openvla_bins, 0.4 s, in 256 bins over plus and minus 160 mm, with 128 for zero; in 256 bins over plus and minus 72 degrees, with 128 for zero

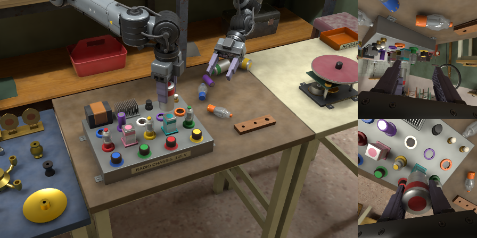R -35 -74 1161, -1 77 64, 42 -58 70, 44. L 135 -154 1345, -42 85 -31, 86 27 -42, 61. Base. Camera 880, 2 -77 -64

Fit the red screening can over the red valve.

52 153 100 128 126 125 93 143 94 193 160 151 113 166 128 128 128
